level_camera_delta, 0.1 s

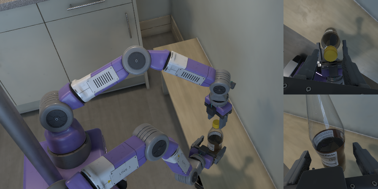R 153 1230 747, 56 34 76, 81 -1 -59, 94. L 166 1076 764, 0 100 0, 60 0 -80, 51. Camera 1329, -9 75 65, 99 12 0

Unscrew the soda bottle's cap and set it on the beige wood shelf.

R514504519500500500500 L500512501500500500497
